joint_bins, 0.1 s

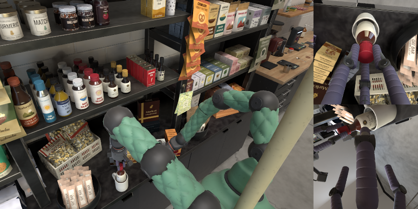R joints 12 33 69 64 -93 -38 85, 501 18 214, 29 80 -52, 12 -57 -81, 84. L joints 2 58 7 87 141 -33 -116, 571 151 208, -1 0 -100, -53 85 1, 27. Torso joints 487. Camera -100 497 1203, 60 -53 -60, -63 -78 5

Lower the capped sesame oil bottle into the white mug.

128 128 128 128 128 128 128 209 130 134 129 123 125 130 129 0 128
